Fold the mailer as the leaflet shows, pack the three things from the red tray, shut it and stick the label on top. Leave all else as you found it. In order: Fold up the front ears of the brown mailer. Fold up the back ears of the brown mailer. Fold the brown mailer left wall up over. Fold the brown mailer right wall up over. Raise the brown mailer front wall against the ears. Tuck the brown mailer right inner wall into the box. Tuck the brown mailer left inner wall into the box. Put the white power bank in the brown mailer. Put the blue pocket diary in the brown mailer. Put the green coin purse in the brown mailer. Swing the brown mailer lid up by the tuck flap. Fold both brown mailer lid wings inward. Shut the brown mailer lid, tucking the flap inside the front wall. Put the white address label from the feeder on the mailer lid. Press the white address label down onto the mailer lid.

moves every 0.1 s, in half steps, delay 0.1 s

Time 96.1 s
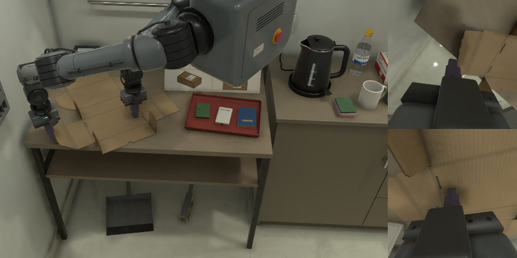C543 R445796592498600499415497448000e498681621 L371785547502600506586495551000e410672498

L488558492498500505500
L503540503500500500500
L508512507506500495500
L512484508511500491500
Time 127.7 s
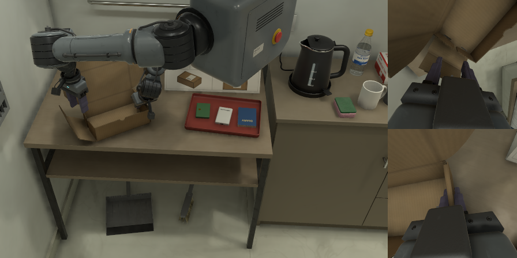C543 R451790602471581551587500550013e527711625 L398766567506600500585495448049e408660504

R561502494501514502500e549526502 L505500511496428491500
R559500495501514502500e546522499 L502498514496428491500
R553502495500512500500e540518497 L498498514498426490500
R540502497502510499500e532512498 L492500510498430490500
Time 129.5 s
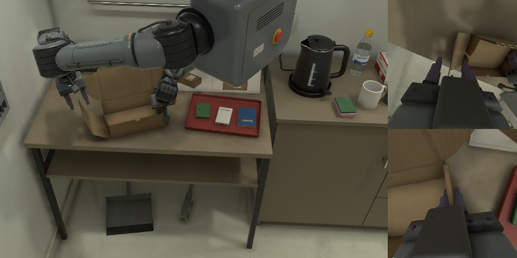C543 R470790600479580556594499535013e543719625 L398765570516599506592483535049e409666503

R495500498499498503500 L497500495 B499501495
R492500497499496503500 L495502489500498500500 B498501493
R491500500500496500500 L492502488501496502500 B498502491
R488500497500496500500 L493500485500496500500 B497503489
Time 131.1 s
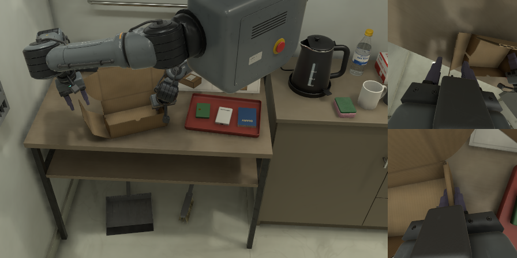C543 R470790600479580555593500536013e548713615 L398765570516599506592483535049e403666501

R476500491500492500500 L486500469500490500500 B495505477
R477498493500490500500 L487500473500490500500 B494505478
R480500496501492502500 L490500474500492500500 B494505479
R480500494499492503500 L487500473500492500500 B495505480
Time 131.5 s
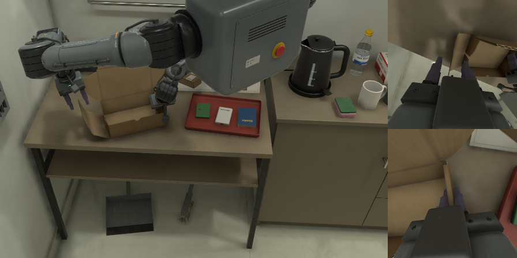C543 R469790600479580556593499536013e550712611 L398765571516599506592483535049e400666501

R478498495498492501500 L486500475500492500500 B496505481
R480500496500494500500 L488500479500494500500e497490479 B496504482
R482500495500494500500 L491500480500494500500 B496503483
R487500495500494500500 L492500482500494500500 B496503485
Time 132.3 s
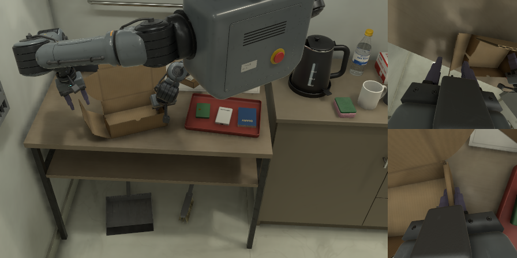C543 R470790600479580556594500535013e552708604 L398765570516599506592483535049e397664501

R496500500 L498500496500498500500 B499501496
L498500496500498500500 B500501498
hold
hold
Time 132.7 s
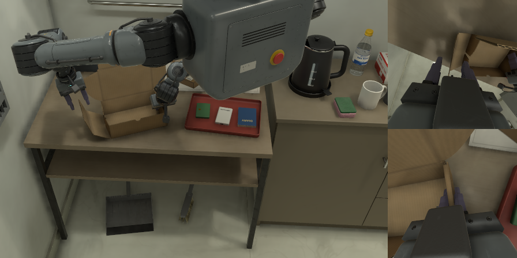C543 R470790600479580556594500535013e552708603 L398765571516599506592483535049e396664501

hold
hold
R501504497503500501500 L462514484501500497500
R503510497503500503500 L425528471
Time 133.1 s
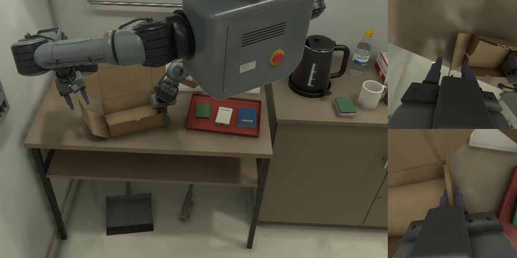C543 R470790600479580556594500535013e552708603 L398765571516599506592483535049e396664501

L422544465500500496500
L443558476
L471572489501500497500
L497574499502500495500
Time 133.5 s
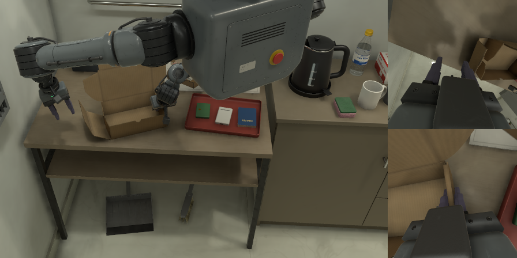C543 R470791600478580557594501535013e552707604 L383774565519598507592480535049e397668503

R503502501503500501500 L531544510510500478500
L558508520518500459500
L564492523519500451500
L567490526517500455500
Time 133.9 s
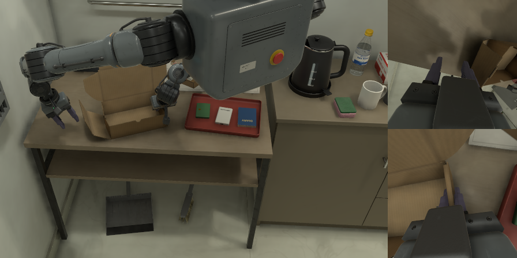C543 R470791600478579557594501535013e552708604 L388784566536592514586461533049e400675509

L565492525512500468500
L561494523508500479500e503508501
L560496521503500488500
L560494521
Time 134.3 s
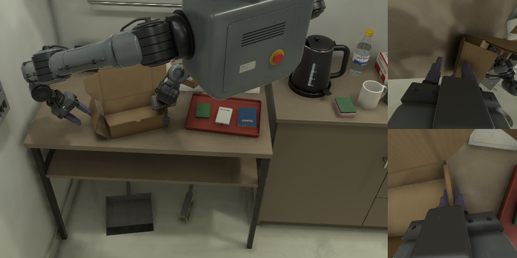C543 R470791600478579557594501535013e552708604 L402782572558578522573437528049e403679512

L558490520
L555486519499500503500
L555488519498500505500
L552492518496500511497
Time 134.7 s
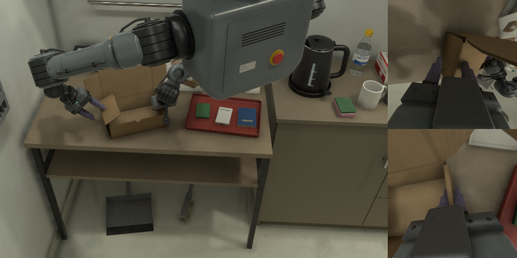C543 R470791600478579557594501535013e552708604 L414779577560577522572436527049e402680507

L537504514490502527500
L518516505483502545494
L507524501480500553500
L502532499481500550496e506498537
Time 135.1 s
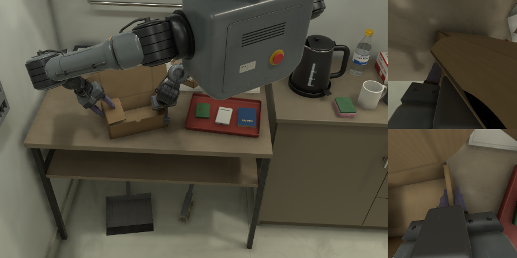C543 R470791600478579557594500535013e552708604 L422779579543589516583454531044e401679506

L499542498485500540500
L497550497489500529490
L493548494494500516500
L496544495498500505488
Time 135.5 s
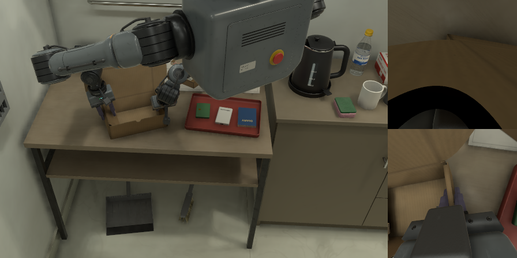C543 R470791600478579557594500535013e552707604 L421787579513599505593486535031e403680513

L496528495504500509500
L502516499512500516490
L498510501523498527490
L497504503536498534496
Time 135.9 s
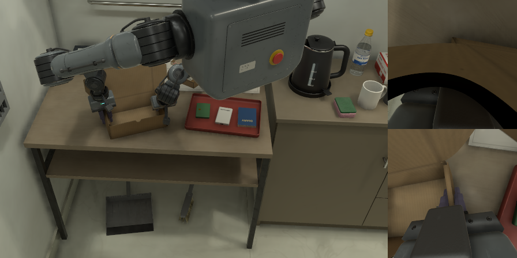C543 R470791600478579558594500535013e552707604 L419792579504600508594493535018e404682512

L495502503540502539500
L493498503542504542500e496504449
L495494503539504542500e499504465
L495496498533504538500
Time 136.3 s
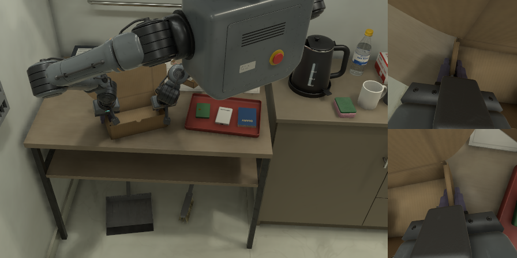C543 R470791600478579557593500536013e552707604 L417792580478591536594509534019e402683500

L498506496521504528500
L501516497512502516500
L504524498507502510491
L503530497
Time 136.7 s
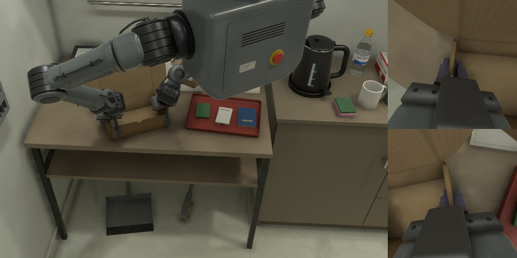C543 R470791600477579557593500537013e552707604 L416791580465579550592519534021e403684497

L505532496
L505532496503502505507
hold
hold
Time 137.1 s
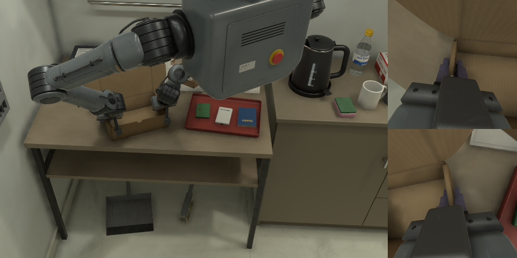C543 R470791600477579557593500537013e552707604 L416791580465579551592518535020e403685497

L505530496503502507500
L505530496506504508510
L505524496510504507506
L505520496510502507500
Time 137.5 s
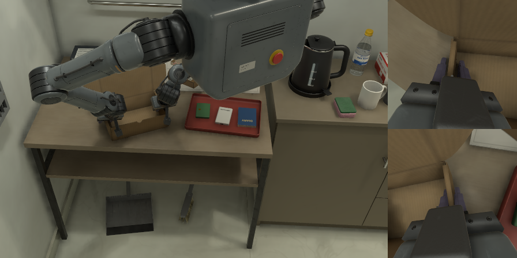C543 R470791600477579557593501537013e552707604 L416792581464578552592520534030e403685497

L504520494510502507500
L504520494
hold
hold
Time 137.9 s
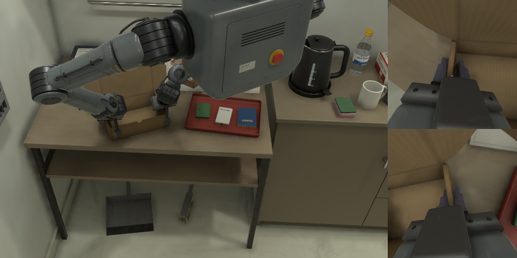C543 R470791600477579557593501537013e552707604 L416791581464576553592520534028e403685497

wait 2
L505512491501500502500
L505502491498498496500
L506494495506498480500
L506486499511500462500e487470471
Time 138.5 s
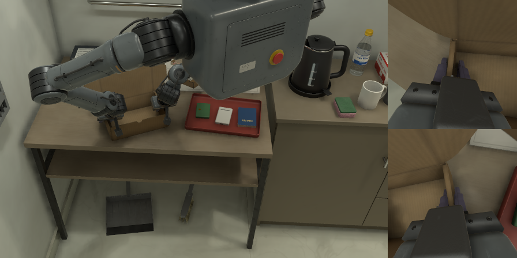C543 R470791600477579557593501537013e552707604 L417791580465579551592519534028e403685496

L502458504493500466500e477446489
L499432503472500478500e477440513
L500418500462500484500e483448530
L499418494461500487500e488456541
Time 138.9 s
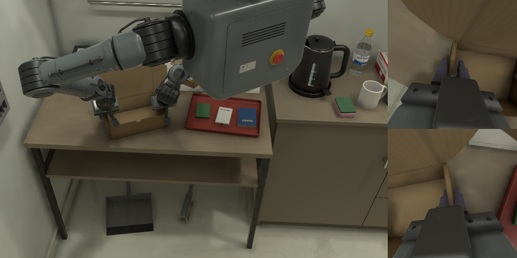C543 R470791600478579557593501536013e552707604 L418783580484588545594499535028e399675494

L498444496472500491500
L497480497
hold
hold
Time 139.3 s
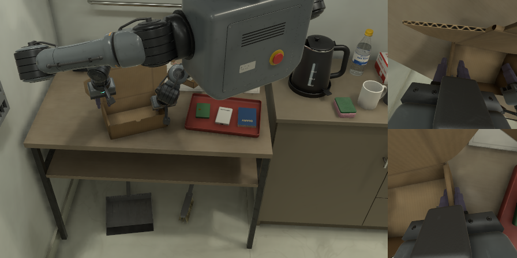C543 R470791600478579557594501535013e552707604 L418771579491596527594499535028e397669500

R499502498499500498515
R499500498
R499498498497500499500
R501492497495500498500
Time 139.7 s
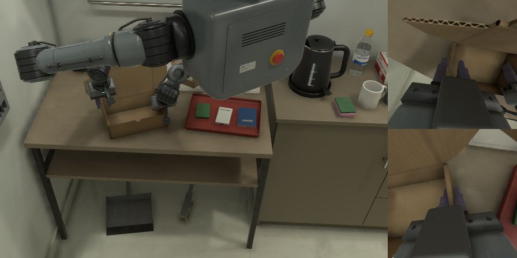C543 R470791600478579557594500535013e552708603 L418771579490596527594500535028e397669500

R500470496484500494500
R499444494473500488500e529530478
R503440497470500487500e520538458
R501446497473500490500
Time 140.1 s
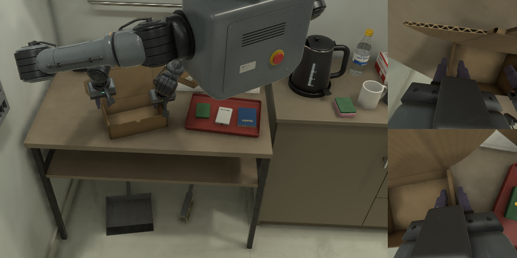C543 R470784599482586547594500535028e556712601 L418771579490596527594500535028e397669500

R500452496476500491500
R503460497481500491500
R504480498490500493500
hold
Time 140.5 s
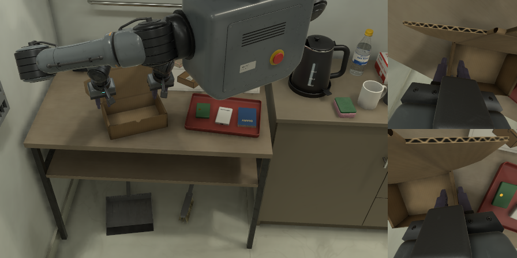C543 R470773598488595530593501536028e555720585 L418771579490596527594500535028e397669500

L501500502
hold
L500498500
R500492500e504492498 L500490500e500492500
